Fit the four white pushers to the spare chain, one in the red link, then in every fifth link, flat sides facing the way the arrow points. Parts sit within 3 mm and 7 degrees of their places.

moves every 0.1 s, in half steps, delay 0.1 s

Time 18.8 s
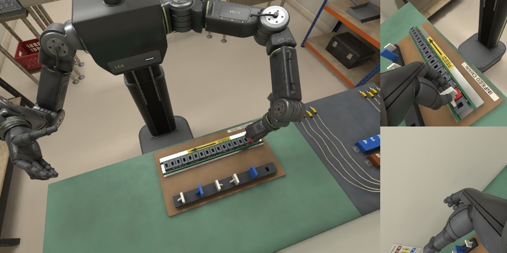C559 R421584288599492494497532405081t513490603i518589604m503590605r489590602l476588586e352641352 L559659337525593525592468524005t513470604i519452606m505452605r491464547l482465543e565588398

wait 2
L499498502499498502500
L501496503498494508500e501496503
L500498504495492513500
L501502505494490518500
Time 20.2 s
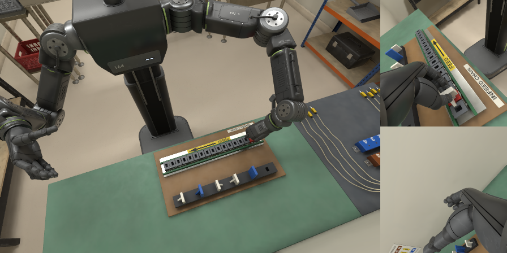C559 R421584288599492494497532405081t513490603i518589604m503590605r489590602l476588586e352641352 L559663337515596524593479529005t513470604i519452606m505451605r491464547l482465543e565590399

L499512502
L496508502
L496506502
hold
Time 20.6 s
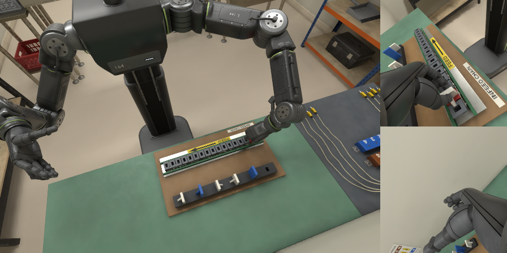C559 R421584288599492494497532405081t513490603i518589604m503590605r489590602l476588586e352641352 L559665337515596524593479529005t513470604i519452605m505452605r491464547l482465543e565590399

L499502502
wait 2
L499500502t501491497i499505498m500504498
Lt500497499i500502499m500501499
L499498502t500501500i500499500m500499500
L499494502t500501500i500499500m500499500
L499476502t500502500i500498500m500498500
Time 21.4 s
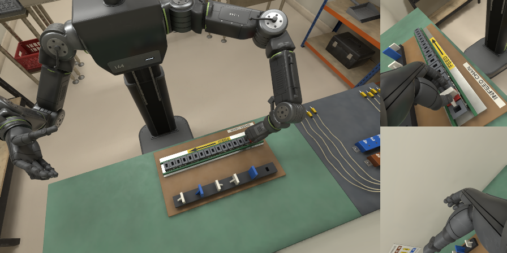C559 R421585288599491494497532405081t513490603i518589604m503590605r489590602l476588586e352641352 L558665337515596524593479529007t513471604i520452605m505451605r491464547l482465543e565591399

L499456502500496500500t500502500i500497500m500497500
L496442495500478500500t500506500i500493500m500494500r500501501l500500501
L492440486501456498500t500507500i500492500m500493500r500502503l500501503
L489452475501432498500m500494500r500501505e507474520
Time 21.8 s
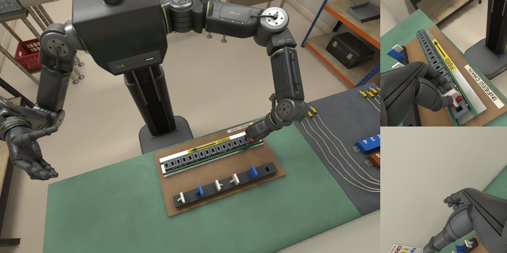C559 R421584288599492494497532405081t513490603i518589604m503590605r489590602l476588586e352641352 L558660337514596524592478532013t512474604i520448605m505448605r491465547l482465543e566589401

L486466468502412497500l501501505
L483478462502400497500r500500502
L480486455503396499500r500500502l501501503
L477490449503394499500l500500501
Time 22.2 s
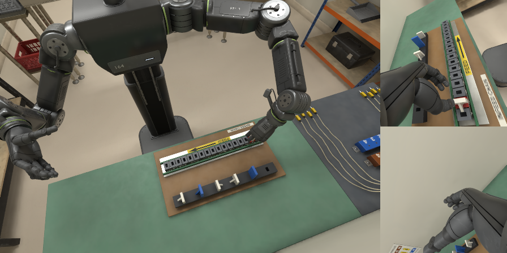C559 R421584288599492494497532405081t513490603i518589604m503590605r489590602l476588586e352641352 L556654333505596529571476566025t512479604i520442605m505442605r491466552l482467548e567585404

L474494445503394499500r500500502l500500501
L474496442501394498500r500500502e496482484
L472498441501394498500e494476475
L472498441501392498500
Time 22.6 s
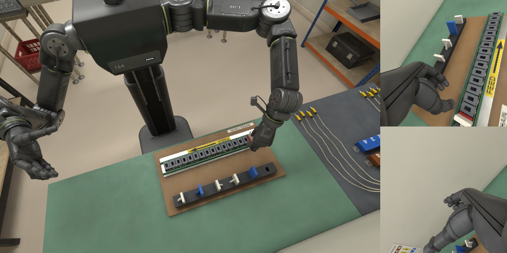C559 R421584288599492494497532405081t513490603i518589604m503590605r489590602l476588586e352641352 L553653324489595530524474593025t512480604i520442605m505442605r491466554l482467550e567584404

L469498442502392501500r500500501
L471498443502392501500
L471498443502394501500
L471498443500394500500
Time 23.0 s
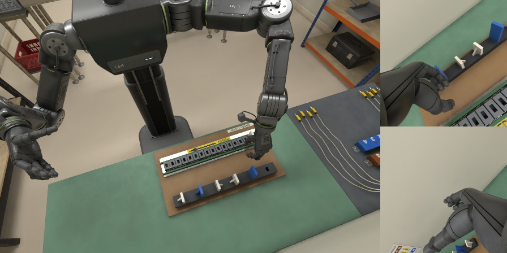C559 R421584288599492494497532405081t513490603i518589604m503590605r489590602l476588586e352641352 L548653315474594521470472591025t512480604i520442605m505442605r491466555l482467550e565580398

L471500443500392500500e466486420
L471502443500392500500
L472504446502392501500
L473508451501392503500
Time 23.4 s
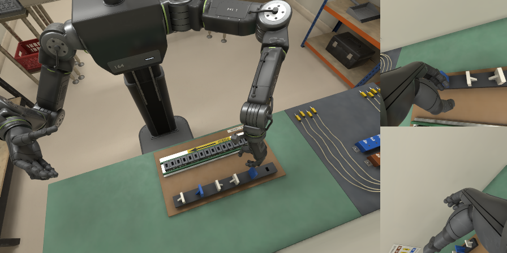C559 R421584288599492494497532405081t513490603i518589604m503590605r489590602l476588586e352641352 L543653305466594504425470560025t512480604i520442605m505442605r491466555l482467550e561579387

L474512457501392503500
L478514466499398502500e449514425
L481518473499408502500e449512433
L484524479500428500500
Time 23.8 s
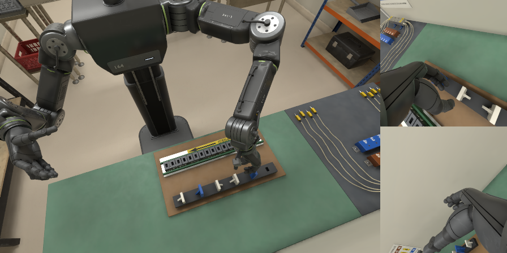C559 R421585288599492494497532405081t513490603i518589604m503590605r489590602l476588586e352641352 L539655297467593485406468510025t512480604i520442605m505442605r491466555l482467550e553580374

L488526486500448500500
L492522493498470499500
hold
L499504502498494499500
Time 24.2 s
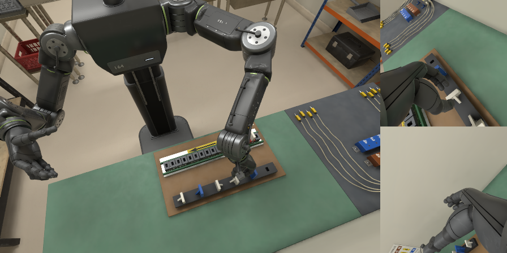C559 R421585288599491494497532405081t513490603i518589604m503590605r489590602l476588586e352641352 L538659294473593475408468478025t512480604i520442605m505442605r491466555l482467550e548582367

hold
hold
hold
L500516500
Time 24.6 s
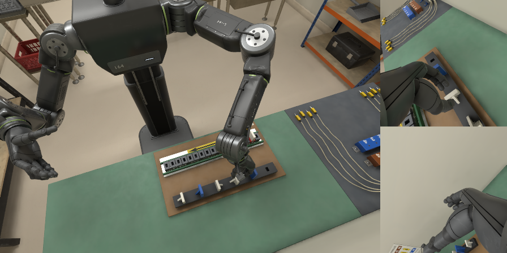C559 R421585288599491494497532405081t513490603i518589604m503590605r489590602l476588586e352641352 L538659294475593474408468476025t512480604i520442605m505442605r491466555l482467550e547583367

L498532499
L500544500
L500546500t500498500i500503500m500503500
L499538502t500496500i500505500m500505500
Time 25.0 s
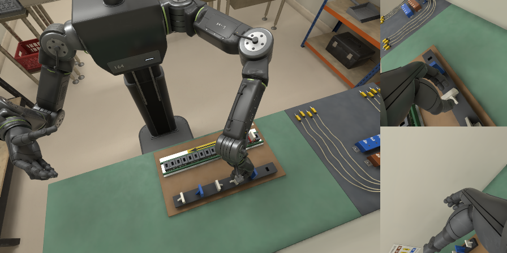C559 R421585288599491494497532405081t513490603i518589604m503590605r489590602l476588586e352641352 L537664293474593474408468476025t512480604i520442605m505442605r491466555l482467550e546585366

L499528502t500496500i500505500
Lt500496500i500506500m500505500
Lt500497500i500506500m500505500
Lt500497500i500506500m500505500
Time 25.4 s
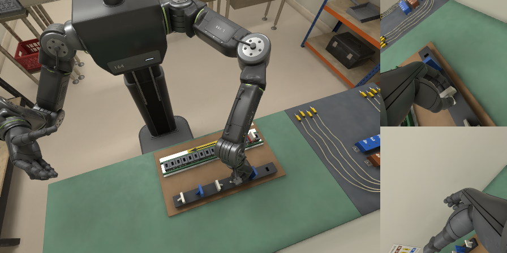C559 R421585288599491494497532405081t513490603i518589604m503590605r489590602l476588586e352641352 L537669293474593474408468476015t512475604i520448606m505447605r491466555l482467550e546588365

L501500503t500496500i500506500m500505500
Lt500496500i500502500m500505500
Lt500499500i500502499m500501500
Lt501495498i499504498m500502498r500500499
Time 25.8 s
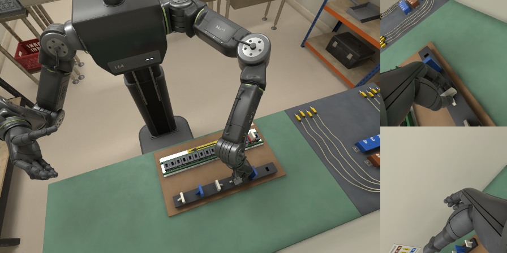C559 R421584288599491494497532405081t513490603i518589604m503590605r489590602l476588586e352641352 L538669293475593474408468476008t513473605i520452606m505452606r491466555l482467550e546588365

Lt501490496i499507497m500504497r500500497l500500498
L499496502t501486496i499508498m500506497l501500498
L499486502t501488496i499507498
L498472503r500500498l501499498
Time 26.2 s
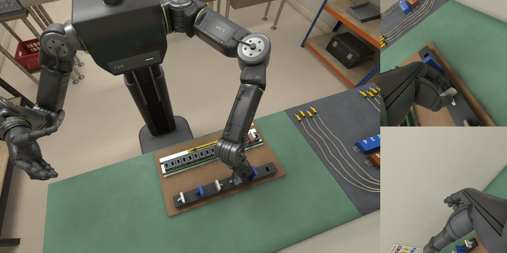C559 R421585288599491494497532405081t513490603i518589604m503590605r489590602l476588586e352641352 L537669293475593474408468476006t513472604i520453606m506452605r491466553l482467548e546588365

L500452504499508502500i498507497m499506497r500500498
L499438509501520503500r500500498l500500498
L499438513502548501500t502488496r500500498l500500498e527460530
L498448520500576500500e535462542
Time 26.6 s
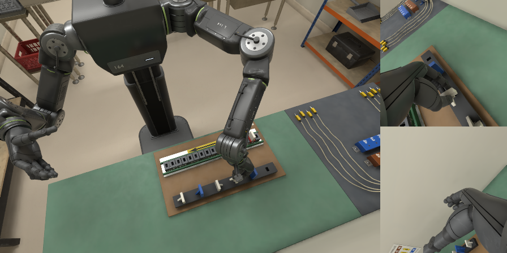C559 R421585288599491494497532405081t513490603i518589604m503590605r489590602l476588586e352641352 L537662294473593476407468481006t512472604i520454605m505452605r492466551l482466546e547585367

L496462526500596500500r500499498l500500498e541472552
L493474531499608502500e542480558
L492482537499612502500
L490486541499612502500r500499498l500499499
